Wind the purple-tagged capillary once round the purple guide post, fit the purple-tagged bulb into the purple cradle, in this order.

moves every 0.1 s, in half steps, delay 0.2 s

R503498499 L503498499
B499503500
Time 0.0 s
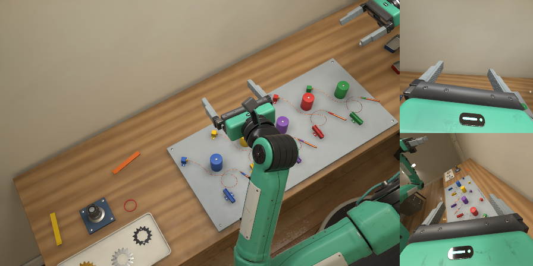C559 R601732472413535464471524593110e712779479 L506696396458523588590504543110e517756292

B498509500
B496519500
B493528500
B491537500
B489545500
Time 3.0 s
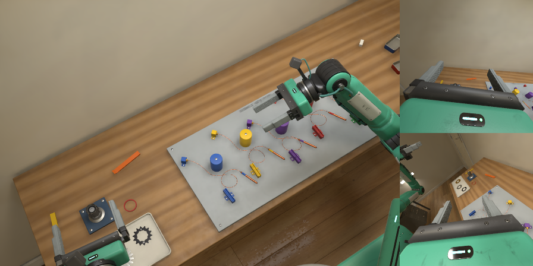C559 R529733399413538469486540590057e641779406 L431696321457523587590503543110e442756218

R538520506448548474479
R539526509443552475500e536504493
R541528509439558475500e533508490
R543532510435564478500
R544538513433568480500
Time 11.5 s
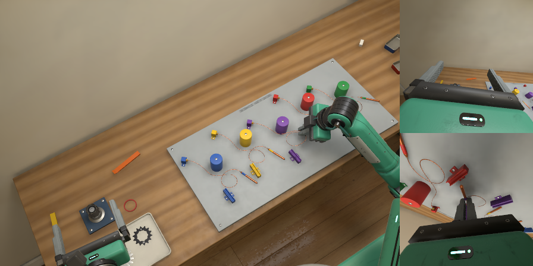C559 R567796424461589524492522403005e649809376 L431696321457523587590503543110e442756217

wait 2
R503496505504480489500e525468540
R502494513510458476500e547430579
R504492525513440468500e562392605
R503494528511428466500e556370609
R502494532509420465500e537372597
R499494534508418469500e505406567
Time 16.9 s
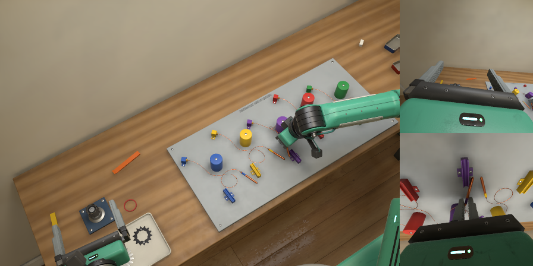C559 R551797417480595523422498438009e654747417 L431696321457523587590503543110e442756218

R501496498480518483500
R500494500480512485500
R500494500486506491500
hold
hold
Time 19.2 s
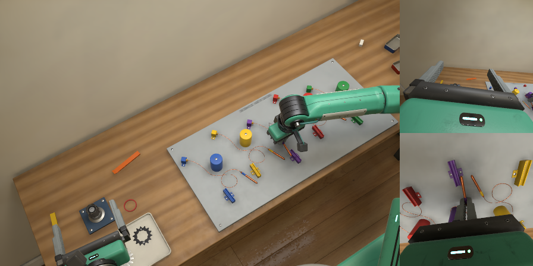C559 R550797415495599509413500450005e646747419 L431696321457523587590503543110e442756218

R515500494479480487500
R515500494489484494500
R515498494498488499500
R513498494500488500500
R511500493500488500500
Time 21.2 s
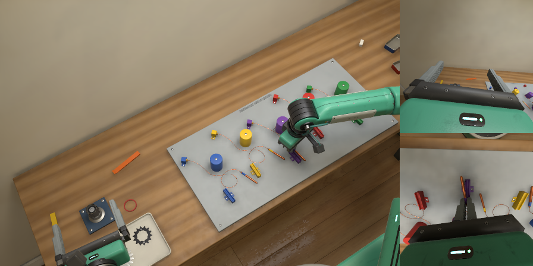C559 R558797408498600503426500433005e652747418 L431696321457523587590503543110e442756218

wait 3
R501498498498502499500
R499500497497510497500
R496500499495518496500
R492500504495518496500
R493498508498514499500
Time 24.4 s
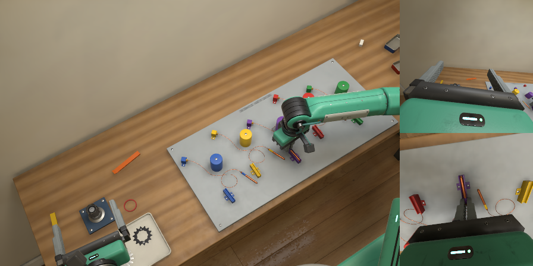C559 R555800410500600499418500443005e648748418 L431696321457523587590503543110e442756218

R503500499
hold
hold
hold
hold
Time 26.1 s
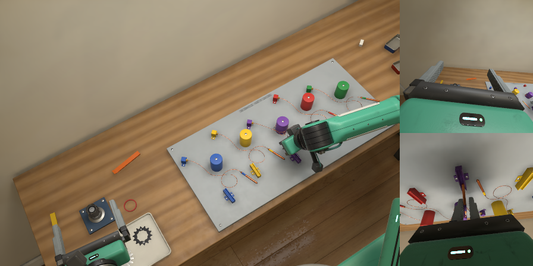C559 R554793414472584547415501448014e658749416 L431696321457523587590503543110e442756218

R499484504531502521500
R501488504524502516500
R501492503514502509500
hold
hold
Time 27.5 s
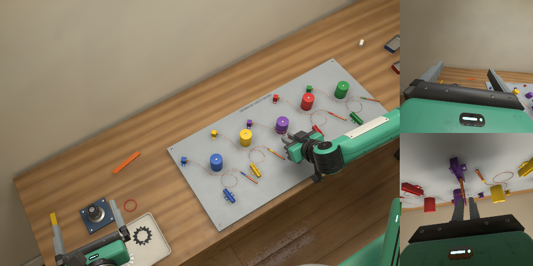C559 R554789415463564567413500451014e660752415 L431696321457523587590503543110e442756218

hold
hold
R502498501500500500486
hold
hold
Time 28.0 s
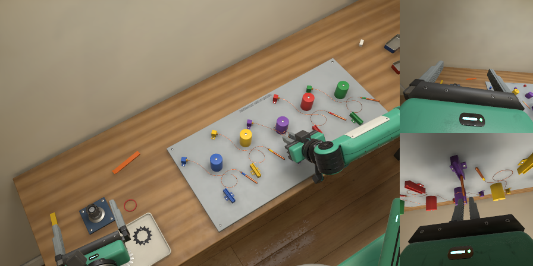C559 R554787414463564567412500452014e660752415 L431696321457523587590503543110e442756218

hold
hold
hold
R501506498482498490500
R501514496465494480500
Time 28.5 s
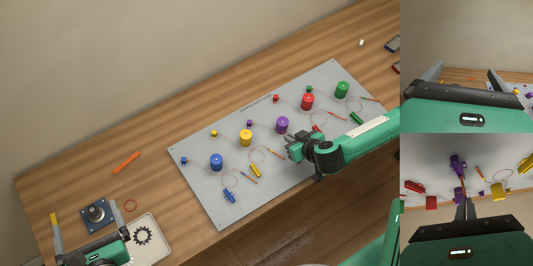C559 R554787415463564567412500452004e660752415 L431696321457523587590503543110e442756218

R501518496449490470500
R504522495439488463500
R505522491432486456500
R506522487431482454500
R509520484434482451500
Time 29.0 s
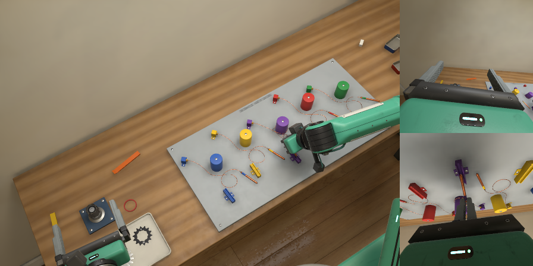C559 R554792414479592534416501446005e655745418 L431696321457523587590503543110e442756218

R510516482437482449500
R511512480439482450500e413498507
R512508483444484452500e413476507
R511504485454486455500e414462505
R510500489466490463500e423462502
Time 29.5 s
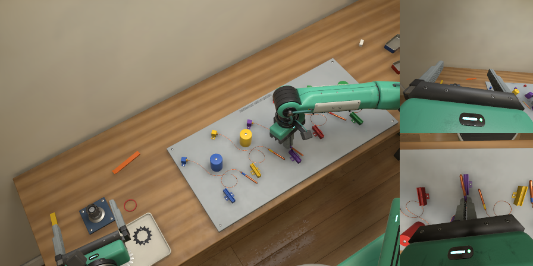C559 R556796410521595477427500432005e636743420 L431696321457523587590503543110e442756218

R506500494480494478500e456468500
R504500499496500494500e485472501
R501500503519510519500e530468506
R498500506540520539500
R496502507553524549500
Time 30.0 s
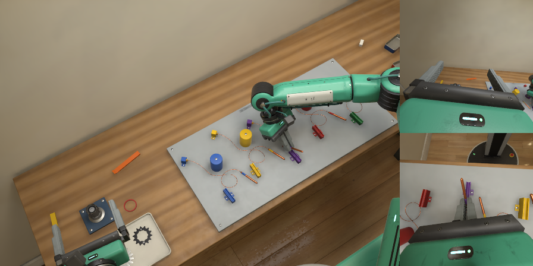C559 R557797409541583461430501428005e628734421 L430696321457523587590503543110e442756218

R496502507556524548500e589496498
R494500506550518540500
R496498505539512530500
R499498502521506518500
hold
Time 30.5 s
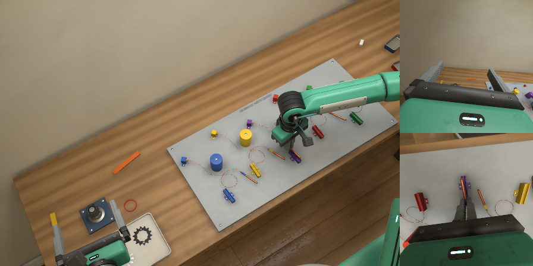C559 R555798410501600499418501443005e648731421 L431696321457523587590503543110e442756218

hold
hold
hold
hold
hold
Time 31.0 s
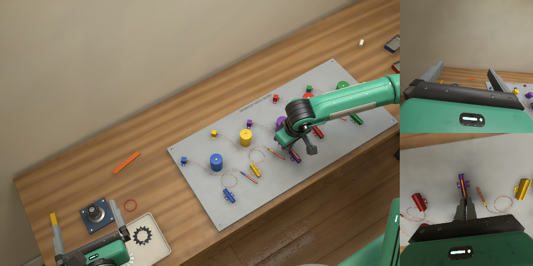C559 R555798411496600505417500444005e649731420 L431696321457523587590503543110e442756218

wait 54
R502500501
R502504501502498501500
R503506499
R503508499500498500500
R503508499
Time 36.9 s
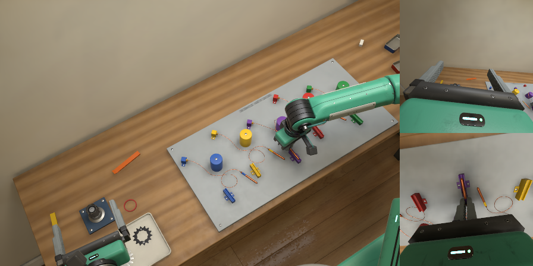C559 R555798411496600506418500443005e649731421 L431696321457523587590503543110e442756218

R503506499
R503506499
R503506499
R503498499500500500500
hold
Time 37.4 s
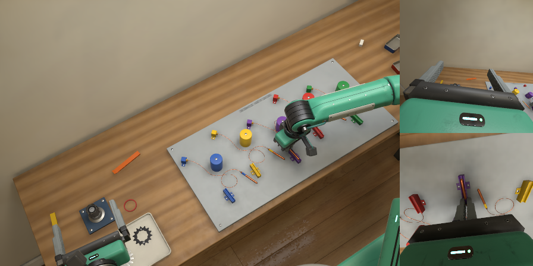C559 R555800411496600505418500443005e649732420 L431696321457523587590503543110e442756218

R502498501
hold
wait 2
R503498499502500501510
R503498499502500501509
hold
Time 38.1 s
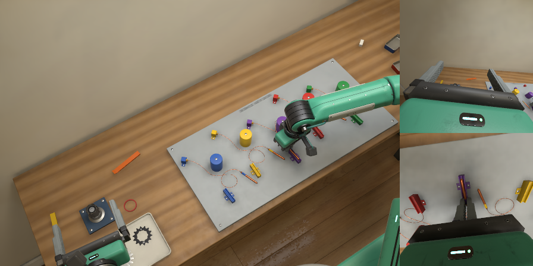C559 R555800411497600505418500443005e649732420 L431696321457523587590503543110e442756218

hold
hold
hold
hold
hold
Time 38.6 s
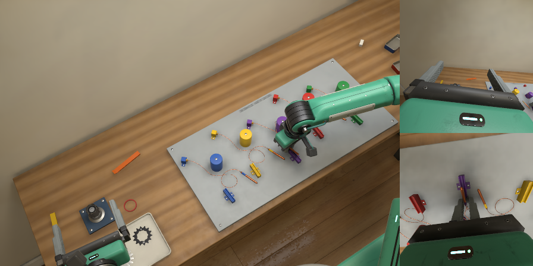C559 R555800410496600506418500443014e649732420 L431696321457523587590503543110e442756218

hold
R499496504503504503500
R497494509506506506500
R496492511508506507500
R497494509509504505500
R498496506
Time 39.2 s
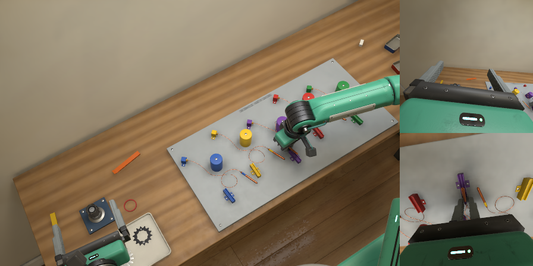C559 R555799412494599509416500445014e650732420 L431696321457523587590503543110e442756218

hold
hold
hold
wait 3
R500500500510500508500
R499502504518500515500
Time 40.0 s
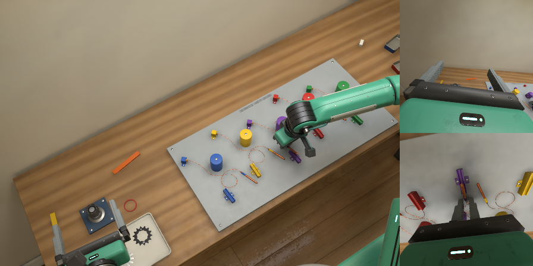C559 R554799413493599512415500447014e649731420 L431696321457523587590503543110e442756218

R500502506526500517500
R500502506526502517500
R499500502517500512500
hold
hold
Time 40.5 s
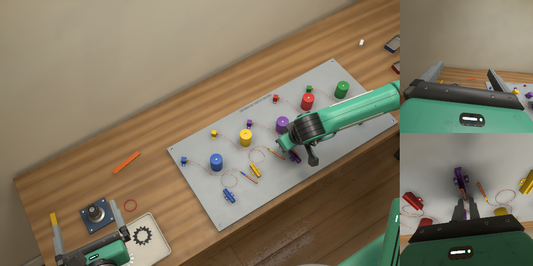C559 R553799414481594530415499447014e653733420 L431696321457523587590503543110e442756218

hold
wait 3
R505500497485502489500
R505500497468502477500
R503498497460500474500
R504498495460500476500
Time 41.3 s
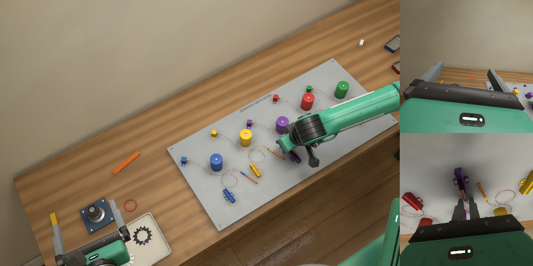C559 R554799414486596523415500447014e651732420 L431696321457523587590503543110e442756218

R506498494473500485500
R505498497491500495486
hold
hold
hold
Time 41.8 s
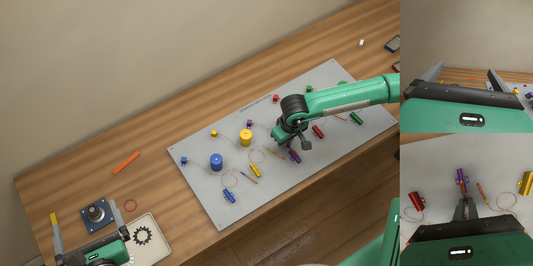C559 R554799413499600501415500447005e647732421 L431696321457523587590503543110e442756218

hold
hold
R501492498514498509500
R499486497532496519500
R501484498545496530500
R503484499552496534500
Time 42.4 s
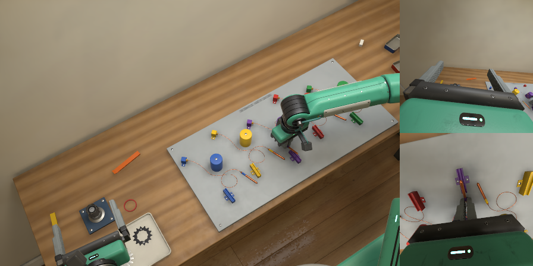C559 R554799413495600508416500446005e649731420 L430696321457523587590503543110e442756218

R503484497550494534500
R502486494542494531500
R501490496527496520500
hold
hold
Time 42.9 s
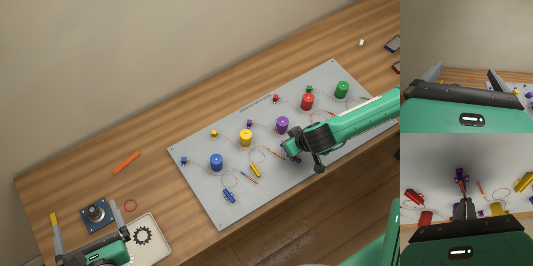C559 R554795412469584545418500443005e658734419 L431696321457523587590503543110e442756218

hold
hold
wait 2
R505498497501502503500
R508498496505504504500
R511496493506504506500
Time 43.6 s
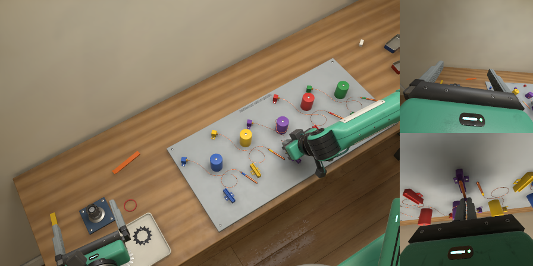C559 R554795412467582547418500443005e658734419 L431696321457523587590503543110e442756218

R509496491e504498499
R509498491
R508498488
R508498488
R508498490
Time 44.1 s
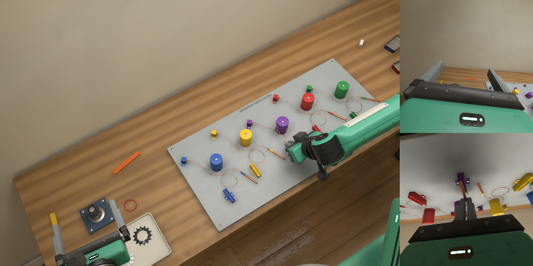C559 R556795411466580550417500445005e659735418 L431696321457523587590503543110e442756218

R508500490
R508500490
R507498492
R507498492
R507498492
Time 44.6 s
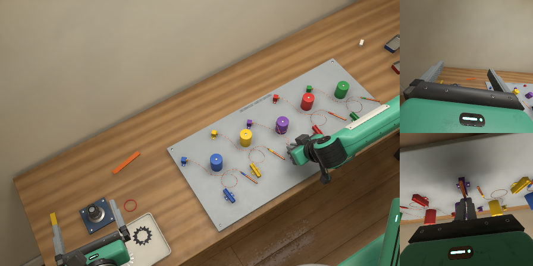C559 R557795409466579550417500444005e659735418 L431696321457523587590503543110e442756218

R507498492
R505498491
R505500491
hold
hold
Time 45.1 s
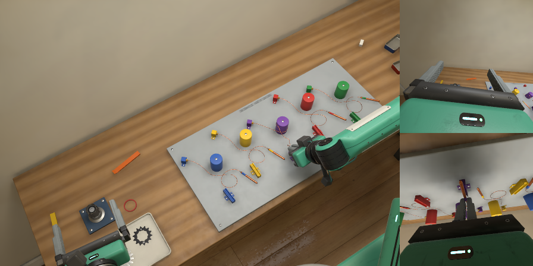C559 R558795407466579550417500445005e660735418 L431696321457523587590503543110e442756218

R503498497
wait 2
R499498502497500497500
R496500507493500496500
R492502510491500495500
R491504514490500492500
R493506515492500493500
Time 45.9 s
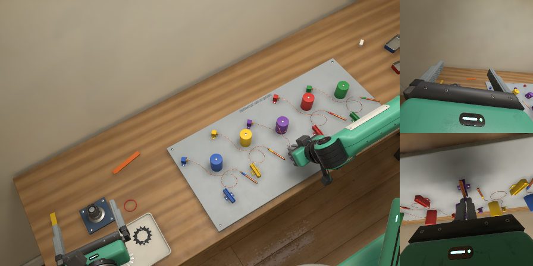C559 R557795408468582548417500445005e659734419 L431696321457523587590503543110e442756218

R494506513495500496500
R497504508
hold
hold
hold
